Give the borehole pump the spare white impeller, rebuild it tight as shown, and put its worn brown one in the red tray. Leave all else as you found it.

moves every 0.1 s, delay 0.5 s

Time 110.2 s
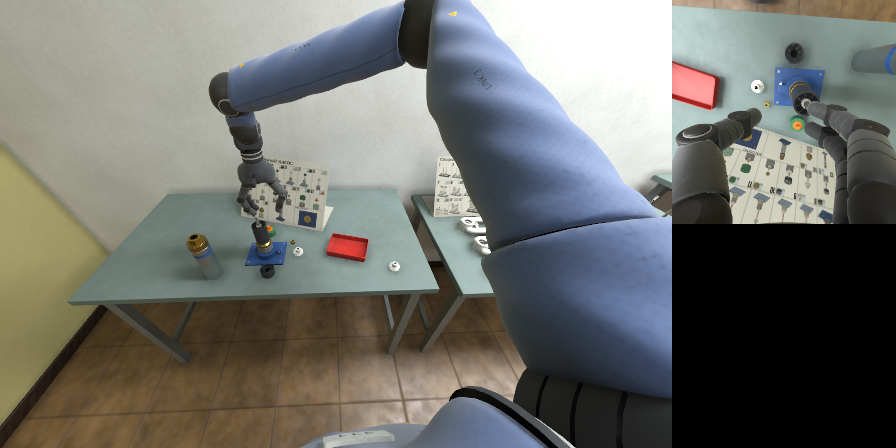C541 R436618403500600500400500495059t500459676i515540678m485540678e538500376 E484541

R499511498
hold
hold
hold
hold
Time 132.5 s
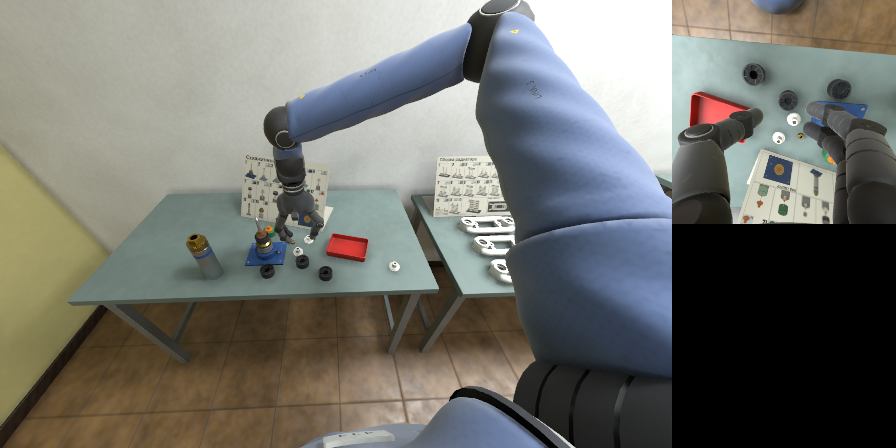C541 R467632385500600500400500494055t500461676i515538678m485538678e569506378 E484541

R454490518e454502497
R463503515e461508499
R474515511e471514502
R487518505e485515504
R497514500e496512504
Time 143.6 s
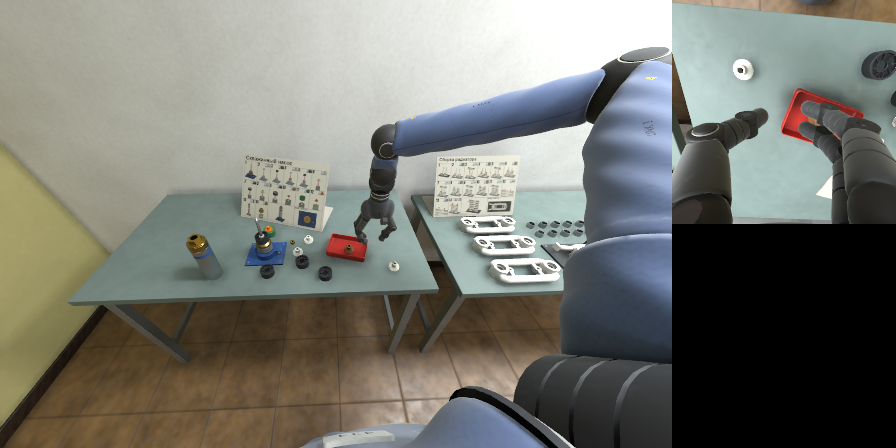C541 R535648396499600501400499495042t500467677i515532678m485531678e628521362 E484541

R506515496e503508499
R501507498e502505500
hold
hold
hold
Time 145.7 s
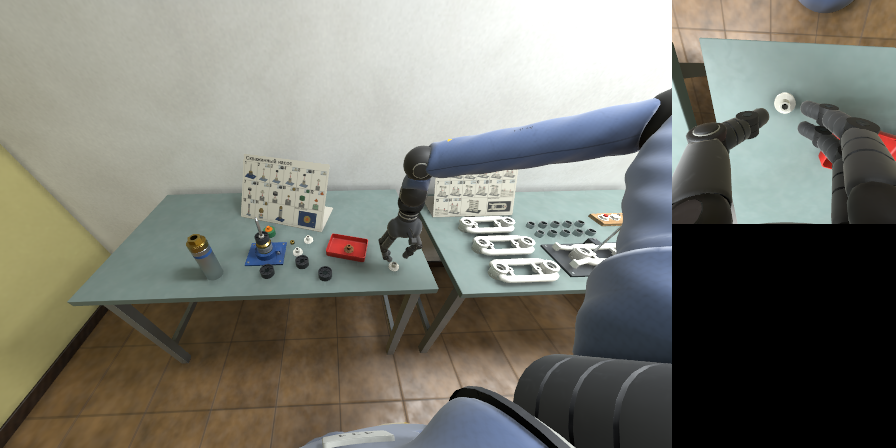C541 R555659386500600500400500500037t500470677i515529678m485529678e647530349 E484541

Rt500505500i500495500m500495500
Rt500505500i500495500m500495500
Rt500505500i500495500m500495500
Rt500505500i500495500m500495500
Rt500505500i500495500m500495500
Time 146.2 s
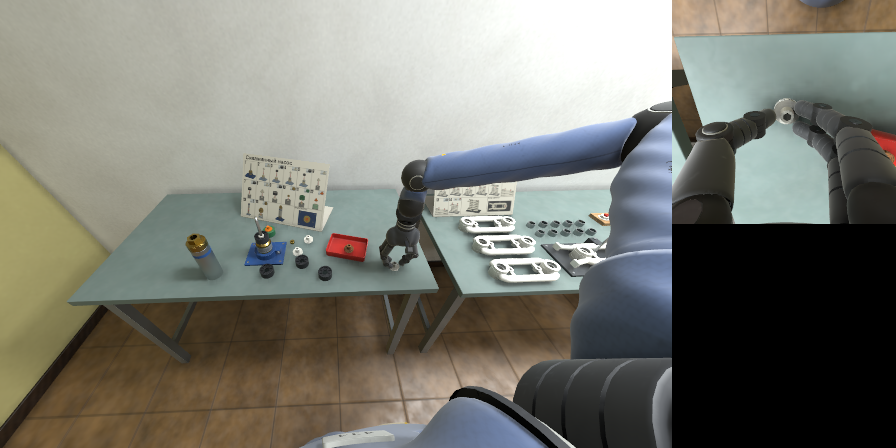C541 R555670386500600500400500504020t500479677i515521678m485522678e647539351 E484541

Rt500501500i500495500m500495500
Ri500500499m500495500
Rm500494499
Rm500494499
Rt500505498i500496499m500498499
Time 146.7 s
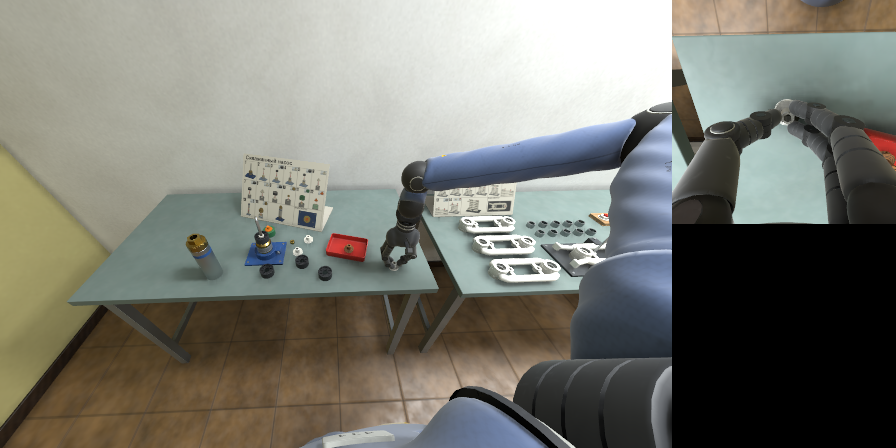C541 R555670386500600500400500504006t500486677i515515678m485515678e647539351 E484541

Rt500508497i500494499m500496498
Rt500507497i500495499
Rm500495498
Ri500496499
hold
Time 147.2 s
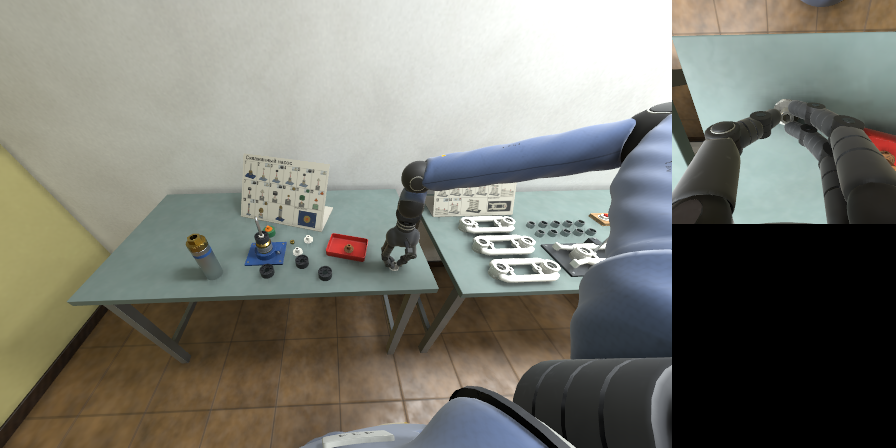C541 R555670386500600500400500504006t500485677i515515678m485511679e647539351 E484541

R499498499
R499493499500501500500
R498485499
R491471500
R482460501
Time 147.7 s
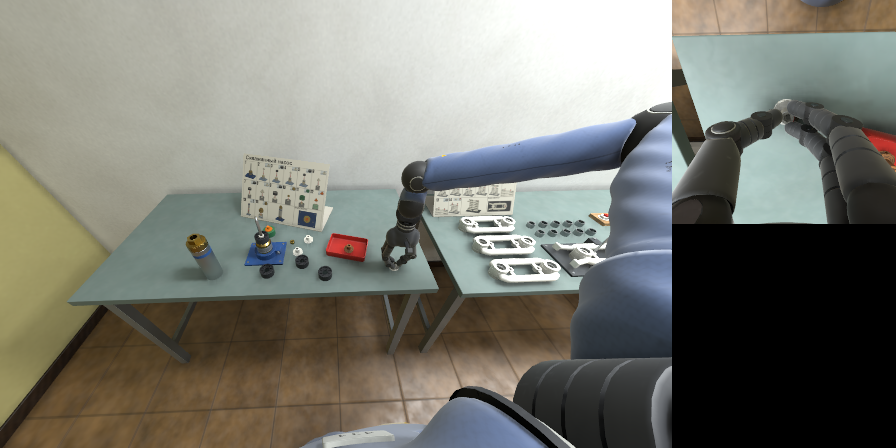C541 R555670386500600500400500504003t500487677i515513678m485512678e647539351 E484541

R471458503500499500500t500506498i500495498m500494498e482477511
R463460504t500507498i500494498
R458464505500499499500t500508497m500493497
R456467505500499499500t500507497m500494497
R455469505500499500500t500506498i500495498m500495498e465479519
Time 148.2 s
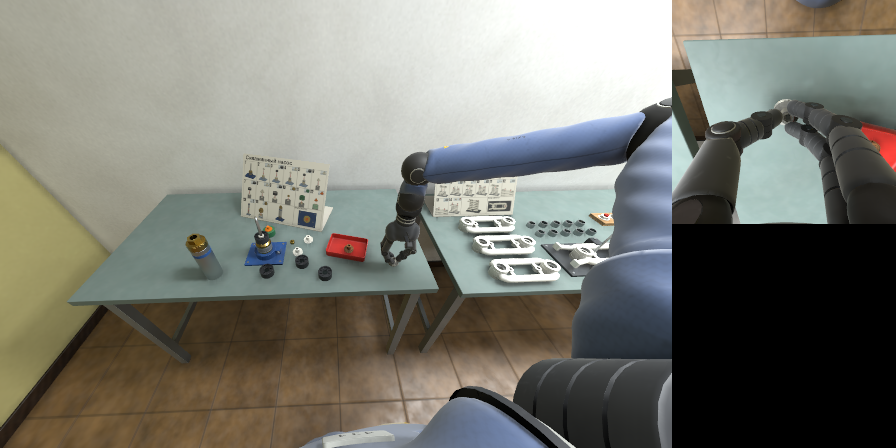C541 R553661386499600500400499505003t500487677i515513678m485512678e647536350 E484541

R453470505e460470517
R453472505500499500500t500505498e456465515
R451473505e456471514
R451474505500499500500e458481514
R451476506500499501500e459486513
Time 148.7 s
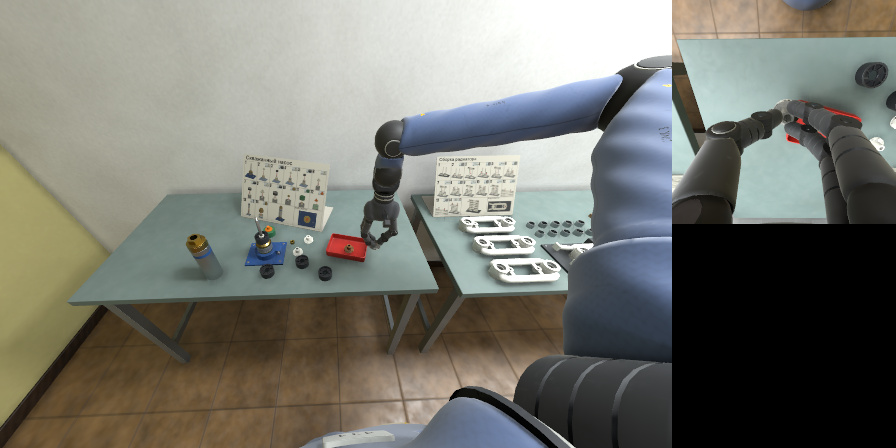C541 R532641389500600500400500503003t500487677i515513678m485512678e633524359 E484541

R451477506500499501500
R449478506
R448479506500499500500e454487509
R448480505500498500500e449474502
R448481505e449475500
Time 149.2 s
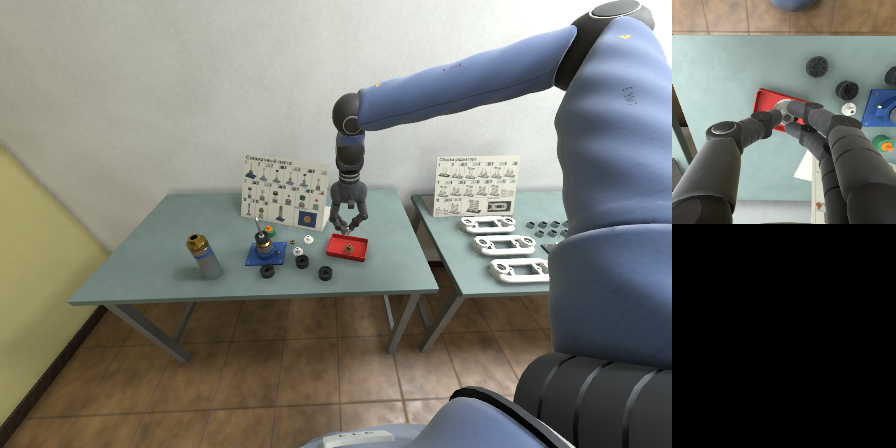C541 R506627393501600500400501501003t500487677i515513678m485512678e608508368 E484541

R448482505e452486502
R449485506500499501500e454495504
R448487506e453498503
R447489506501499501500e451500502
R446492506e449502501
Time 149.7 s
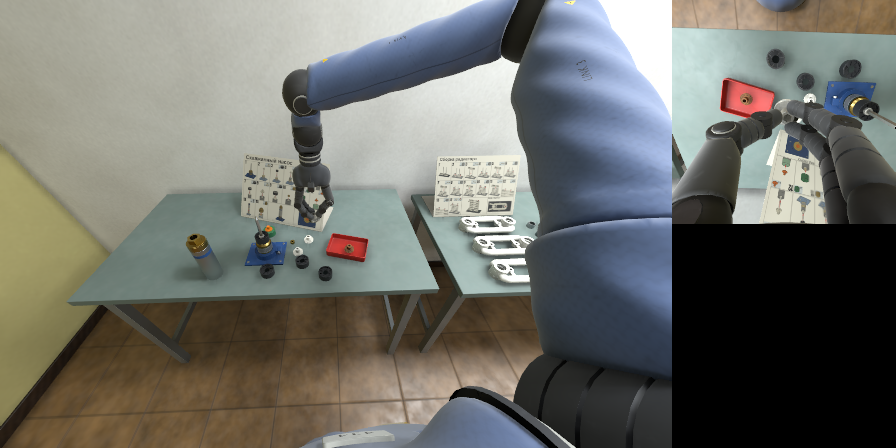C541 R475616397501600500400501499003t500486677i515513678m485512678e576495372 E484541

R447498505501499500500
R449505505
R460516504501499501500t500507497i500494497
R476522503501499501500t500508497i500493497m500494498
R490518501
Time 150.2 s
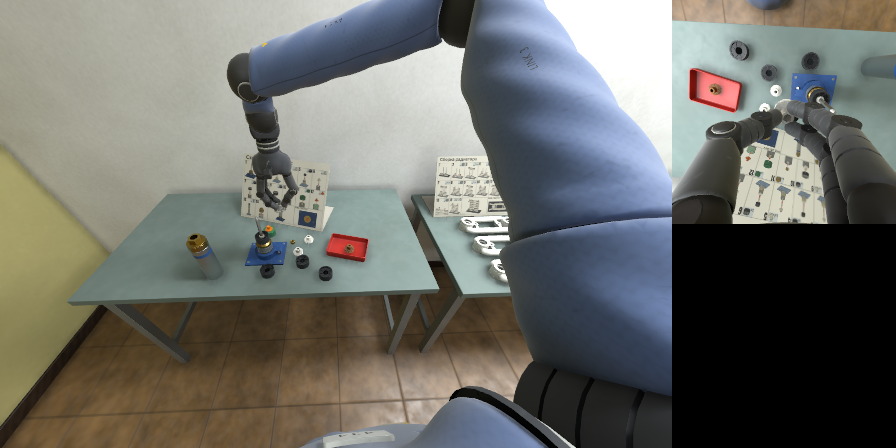C541 R449610400500600499400500497003t500486677i515513678m485512678e554492373 E484541

R497509499
Rt500507497i500494498m500495498
R500500498t500505498i500495498m500496498
Re498500500
hold
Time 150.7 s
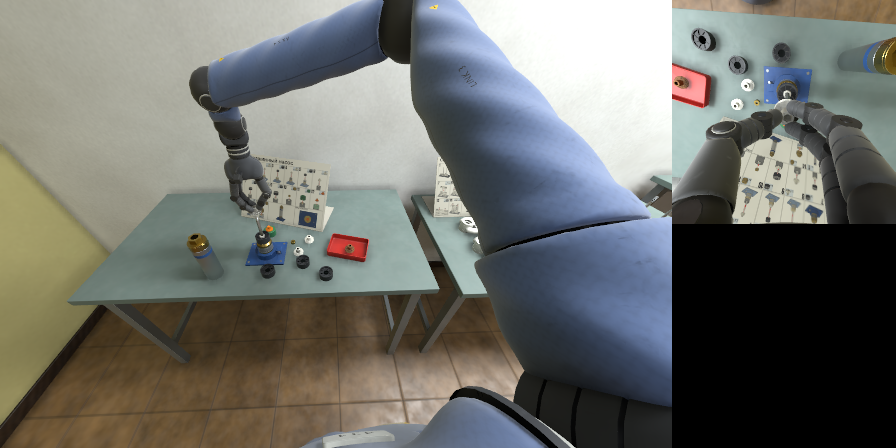C541 R429617403501600500400500495003t500487677i515512678m485512678e532498374 E484541

hold
hold
hold
hold
R500499498
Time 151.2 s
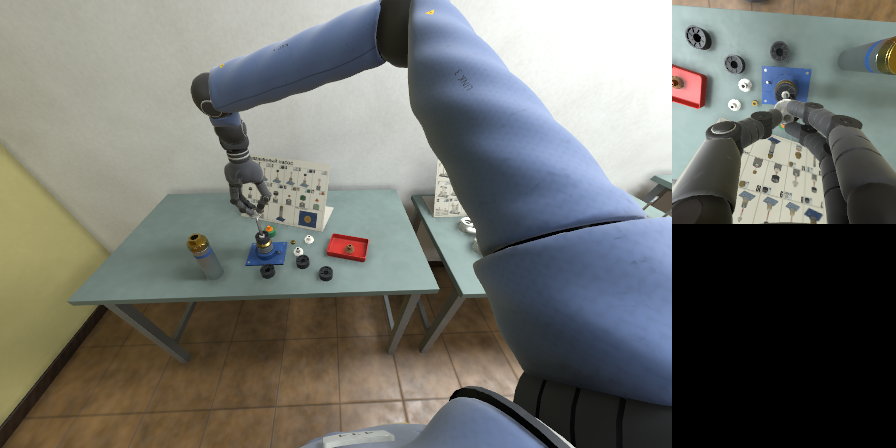C541 R429619403500600500400500495003t500487677i515512678m485512678e530499374 E484541

hold
hold
hold
R499499499
R499501499
R499503499
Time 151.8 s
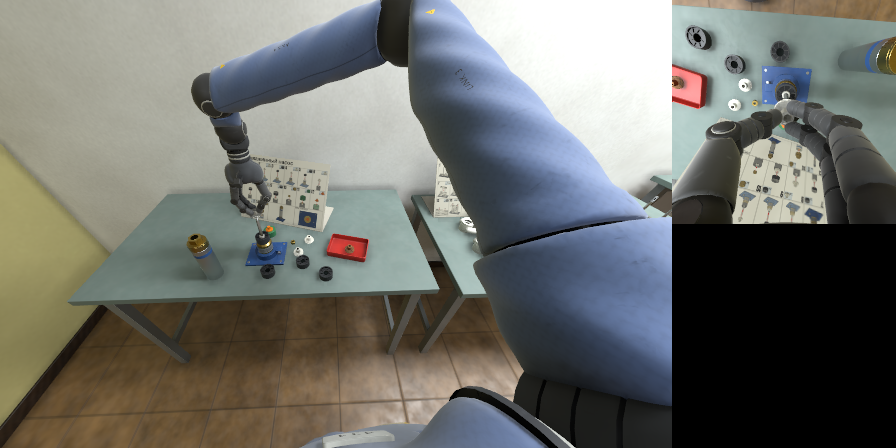C541 R429619403500600500400500495003t500487677i515512678m485512678e531499374 E484541

R499504499
R499504499
R500503498
R500503498
R499503499
R499503499
R499503499
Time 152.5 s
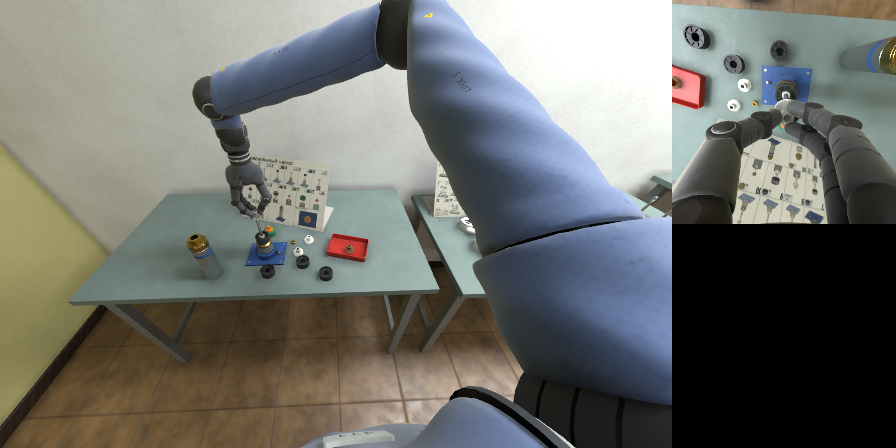C541 R429621403500600500400500495003t500487677i515512678m485512678e530500374 E484541

R499504498
R500504498
R500503499
R499503499
R499503499
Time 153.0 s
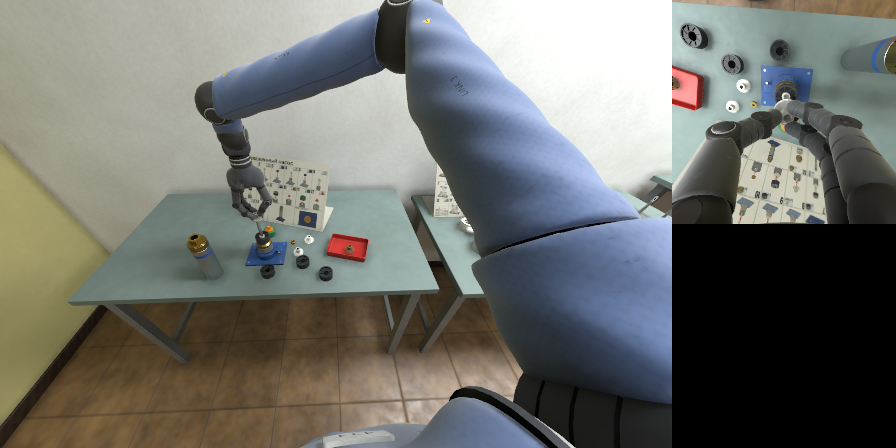C541 R429623403500600500400500495003t500487677i515512678m485512678e530502375 E484541

hold
hold
hold
R500511498
R500525499e494516505
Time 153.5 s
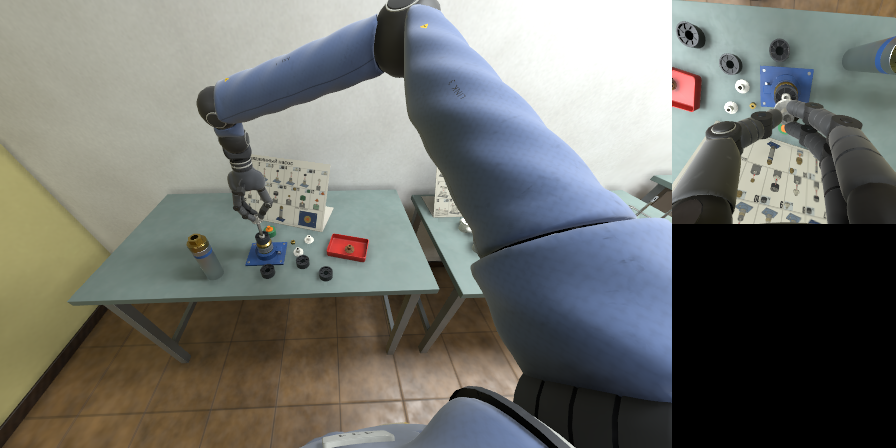C541 R429626403500600500400500495003t500487677i515512678m485512678e530503376 E484541

R499533499
R499533499t500506498i500494498m500496499
R500525499m500497499
R500514499i500495498
R500505499t500506497i500496499m500495498
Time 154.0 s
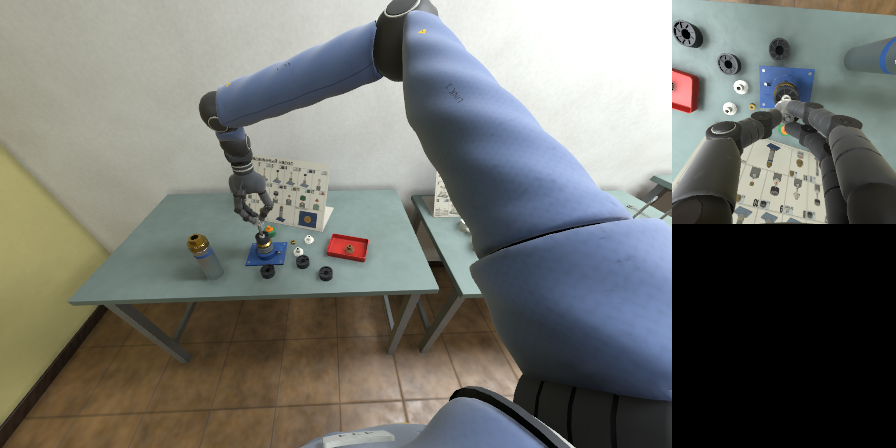C541 R429630403500600500400500495003t500487677i515512678m485512678e530505377 E484541

hold
hold
R499499499500499500500t500504499i500497499m500497499
Rt500502500i500499500m500499500
R499499499500499500500t500499500i500501500m500501500
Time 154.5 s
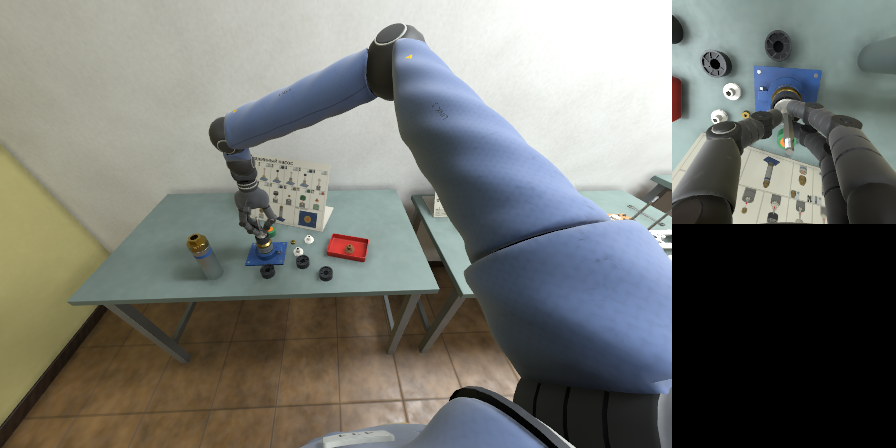C541 R429643403500600500400500495003t500487677i515512678m485512678e528514379 E484541

R499498499t500498500i500502500m500502500
R499492499t500497500i500504500m500504500
R500483499t500496500i500505500m500505500
R500472498t500489500i500513500m500513500e500483494
R500463498t500482500i500519500m500519500
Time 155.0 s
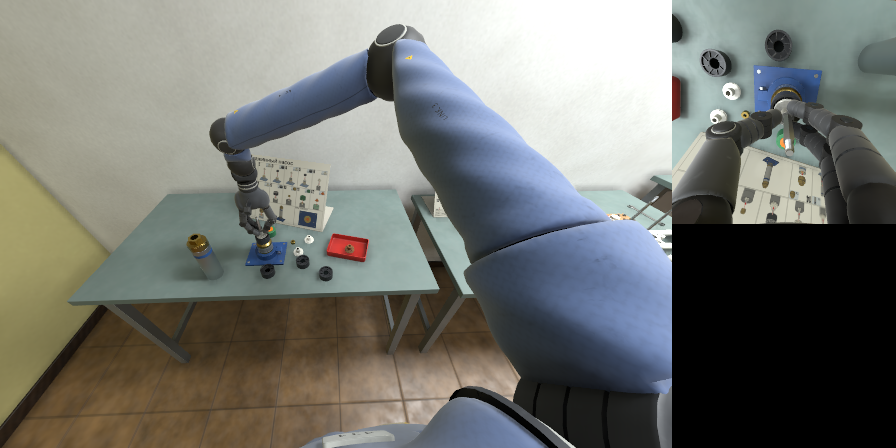C541 R429643403500600500400500494004t500486677i515513678m485512678e528514379 E484541

R499458498t500476499i500524500m500524500
R501459498t500481499i500518500m500519500
R510466494
R521474489t500495500e520483496
R534488484e532488499
